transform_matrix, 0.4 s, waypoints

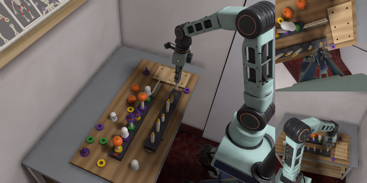R 414 -152 164, 1 0 -100, 13 -99 0, 9. Base. Camera 90 715 1035, 38 -57 -73, -84 -54 -1
matrix: 0.992 0.129 0.005 0.414 0.129 -0.992 0.001 -0.152 0.006 0.000 -1.000 0.164; gripper: 0.009
base: 0.000 0.000 0.000

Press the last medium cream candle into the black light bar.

matrix: 0.992 0.130 0.006 0.414 0.130 -0.992 0.000 -0.154 0.006 0.001 -1.000 0.143; gripper: 0.000
